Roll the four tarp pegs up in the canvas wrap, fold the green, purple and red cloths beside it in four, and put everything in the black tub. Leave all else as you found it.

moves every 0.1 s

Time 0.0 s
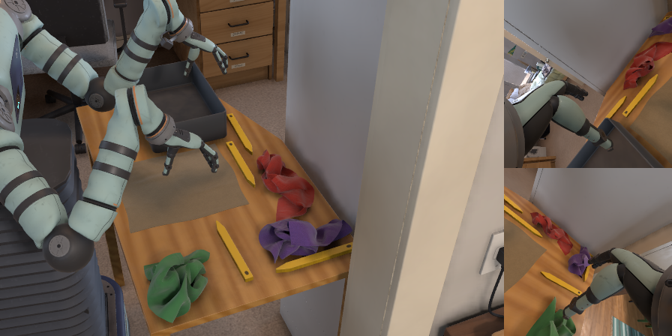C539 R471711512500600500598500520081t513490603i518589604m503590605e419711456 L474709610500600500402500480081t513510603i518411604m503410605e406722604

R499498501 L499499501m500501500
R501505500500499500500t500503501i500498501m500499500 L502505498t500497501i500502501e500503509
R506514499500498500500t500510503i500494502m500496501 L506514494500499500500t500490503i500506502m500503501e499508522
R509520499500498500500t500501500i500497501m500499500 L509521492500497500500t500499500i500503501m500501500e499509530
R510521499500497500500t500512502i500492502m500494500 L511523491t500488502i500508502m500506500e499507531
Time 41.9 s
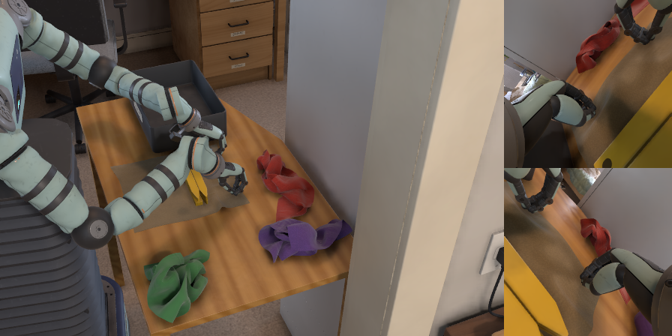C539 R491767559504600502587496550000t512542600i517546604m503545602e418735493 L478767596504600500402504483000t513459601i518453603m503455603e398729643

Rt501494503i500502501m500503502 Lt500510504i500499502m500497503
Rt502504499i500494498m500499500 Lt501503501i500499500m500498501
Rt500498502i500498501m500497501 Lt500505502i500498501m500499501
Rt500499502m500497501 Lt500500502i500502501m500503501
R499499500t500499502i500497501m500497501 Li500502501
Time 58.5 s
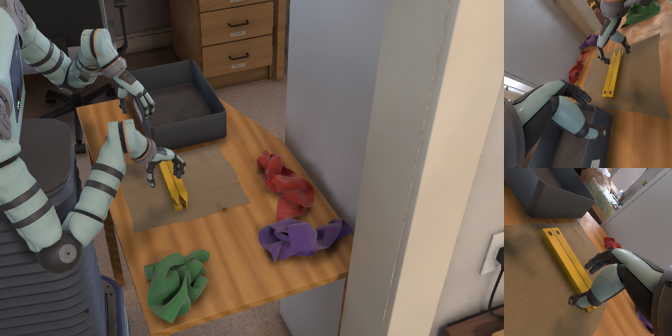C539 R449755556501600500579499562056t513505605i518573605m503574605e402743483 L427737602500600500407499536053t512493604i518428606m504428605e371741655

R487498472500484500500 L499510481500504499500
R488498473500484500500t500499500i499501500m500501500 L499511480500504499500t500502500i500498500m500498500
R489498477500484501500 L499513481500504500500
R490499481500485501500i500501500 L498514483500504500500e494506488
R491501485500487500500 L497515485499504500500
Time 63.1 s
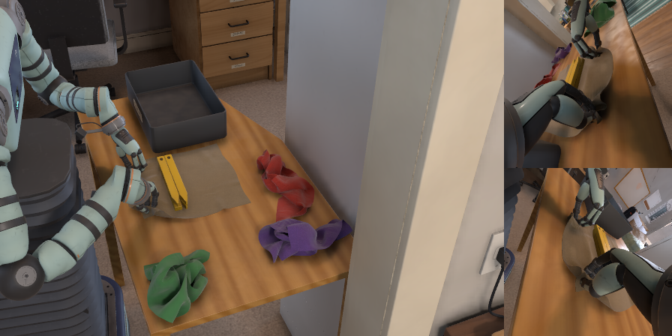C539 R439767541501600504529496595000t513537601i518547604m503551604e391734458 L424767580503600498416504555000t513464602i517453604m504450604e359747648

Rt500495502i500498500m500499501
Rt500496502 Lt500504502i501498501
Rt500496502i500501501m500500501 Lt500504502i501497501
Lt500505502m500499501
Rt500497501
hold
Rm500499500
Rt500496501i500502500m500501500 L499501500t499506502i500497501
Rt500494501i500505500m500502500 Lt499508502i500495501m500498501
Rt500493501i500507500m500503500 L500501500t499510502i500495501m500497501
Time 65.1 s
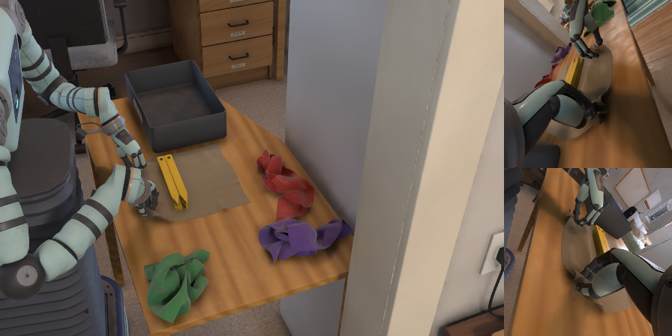C539 R439767541501600504529496596009t513529604i518551605m503551605e392734458 L424768580503600498416504555000t512458599i517454602m503455601e359747648

Rt503525489i499484493m501491496 Lt503488494i500512495m500503500
Rt502515493i500490496m500494498 Lt503490496i501511496m501502500
Rt502516492i500488495m500495498 Lt501510505i504496502m500496503
Rt504524486i499482492m500492497 Lt501507505i502499502m500500503
Rt504525485i498481491m500491496 Lt501504504i501500502
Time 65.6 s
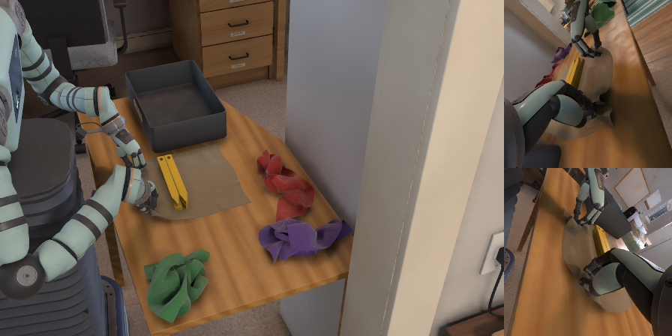C539 R439767541501600504529496595000t513538601i518547604m504545603e391734458 L424767580503600498416504555000t512464603i517453604m503454604e359747648

Rt504526485i498481490 Lt500500502i500502501m500503501
Rt504526484i498480490m501492496 Lt500498501i500504500m500504500
Rt504526484m502492496 Lt500496500i500505500m500505500
Rt504526484i498479489 Li500506499m500505500
Rm501491496 Li500507498m500505499
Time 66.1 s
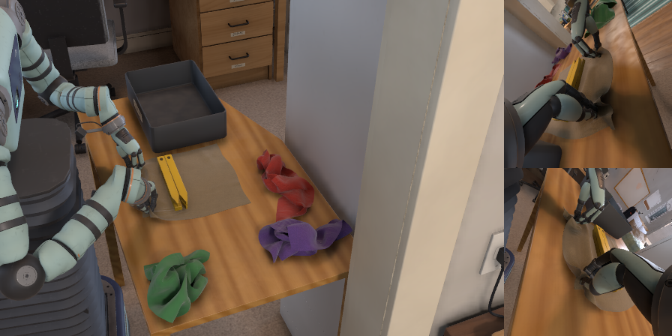C539 R439767541501600504529496595000t513539602i518546605m504544603e391734458 L424767580503600498416504555000t512463605i518455606m503459606e359747648

Lt501491497i499508497m500503498
Lt503475489i498517492m501508495
Rt504527483 Lt506464479i496525486m502512492
Lt506463477i497526485m502513492
Lm502512493
Lt507467479
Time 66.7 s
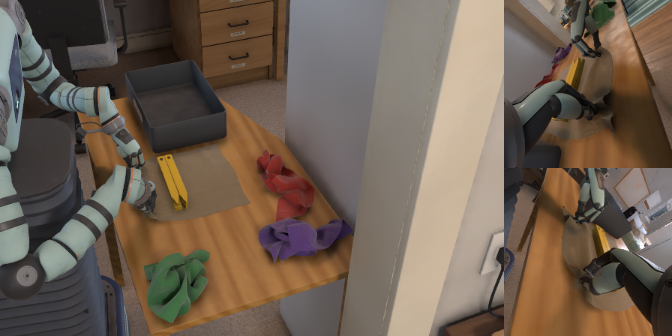C539 R439767541501600504529496595000t514539602i518546605m505544604e391734458 L424767580503600498416504555000t511457603i518461604m503461604e359747648

hold
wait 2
R499497500 L500499501
R500495501 L500497501
R501493501 L501493501
R502490501i498479489 L502490501
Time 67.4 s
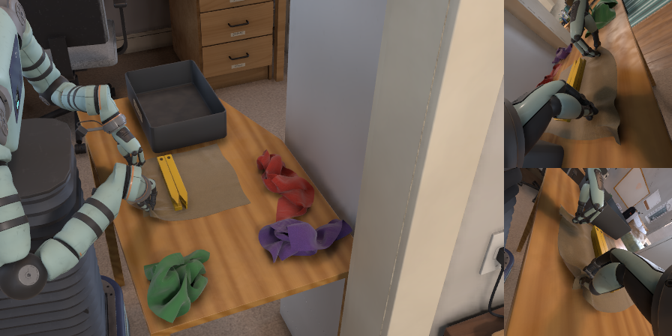C539 R440765541501600504529496595000t514539602i518546605m505544604e392733458 L425765580503600498416504555000t511457603i518461605m503461604e360747648

R503487501m499490495 L503488502
R503487502 L503487502
R501491502 L501491501500500499500t501505501i500498501m500498501
L500496500t500507501i501497501m500497501
Lt500506500
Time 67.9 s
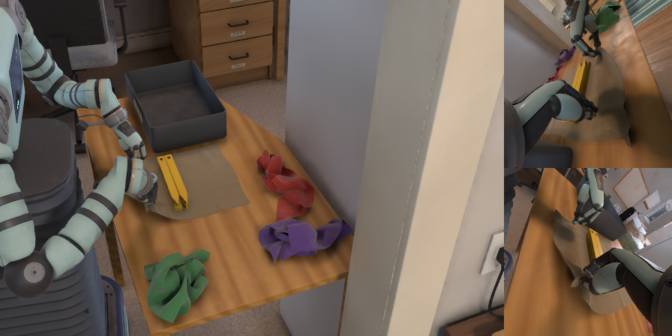C539 R441761542501600504529496595000t514539602i518546605m506544604e396731458 L426762581504600498416504555000t512460604i519457606m503460605e362746648

Li501500500
L499499501t499503500
Lt499501500i500501500
L499499501t499501500i500501500
R500499501 L499499501
L500499501m499498501
Lt499501500
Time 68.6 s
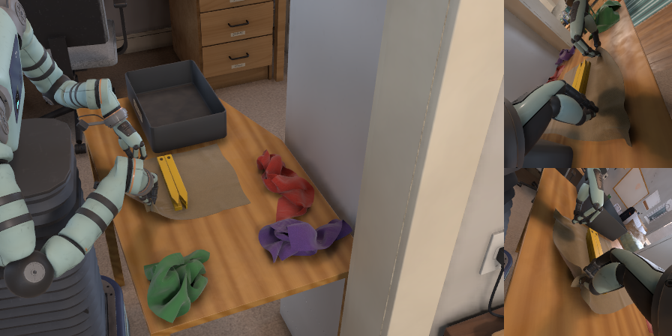C539 R441761542501600504529496595000t514539602i518546605m506544604e396731458 L426762581504600498416504555000t512461603i520458606m503460605e362746648

Lt499501499
hold
Lt499501499i501500500
Lt499500500
L498499500t498501500m500497501
L497499500500499500500t498505501i500496501m499494501
Lt498510501i501492502m499492502
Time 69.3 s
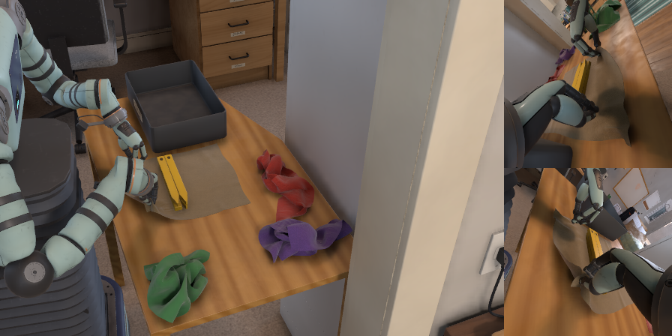C539 R441761542501600504529496595000t514539602i518546605m506544604e396731458 L426762581504600498416504554000t511463602i520458606m502457605e362746648

L497498499500499501500t498514501i500492501m499489502
L497499499500499501500t500508501i500492501m500494500
L497499499500499500500t501508501i500488501m501492500
L498499499500499500500t502502501i500491501m501497500
L498498499500499500500t501506501i500488500m501493500
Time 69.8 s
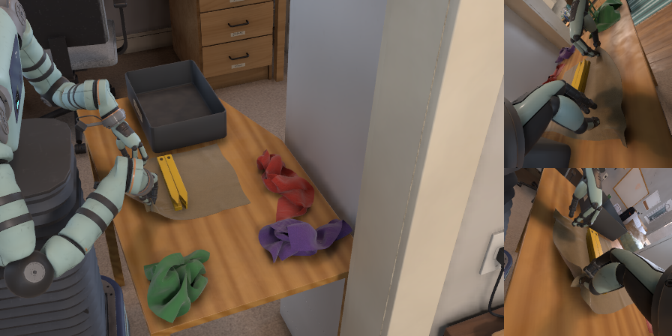C539 R441761542501600504529496595000t514539602i518547605m506544604e396731458 L425762581503600498415503552016t511476604i520448608m502446606e361747647

L497498500500498500500t501502500i499495498m501498499
L497499500t501507500i499492497m501494499
L498499499500499500500t501501500i499498498m500499499
L498499500t501505501i499494500m500494500
L498499500500499500500i499496500
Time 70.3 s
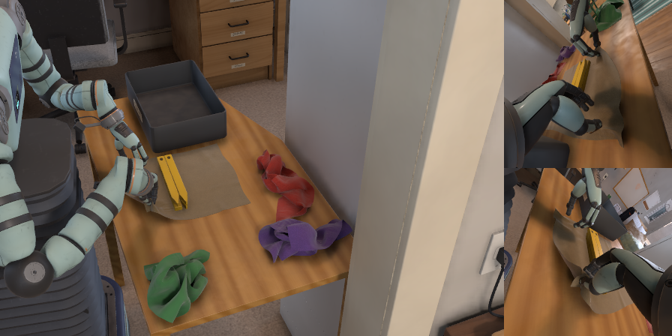C539 R441761542501600504529496595000t514539602i518547605m506544604e396731458 L424762580503600498414503551029t512481604i518440606m503440605e360747645

L498499500t501508500i499493500m500492500
L498499500501499500500t500504500i500496500m500497500
L498499500501498500500t500507500i500493500m500494500
Lt500503500i500497500m500497500
L499499500500499500500t500507500i500494500m500493500
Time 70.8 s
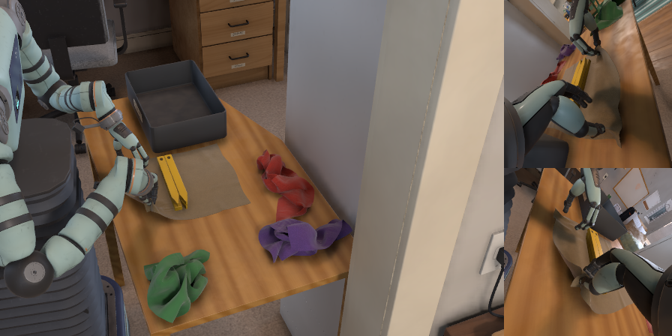C539 R441761542501600504529496595000t514539602i518547605m506544604e396731458 L424762580503600499413503549045t512489604i518432606m503432605e360748644

L499499500t500503500i500497500m500497500
L499499500500499501500t500507500i500493500m500493500
L499501500
L499503500
L499506501
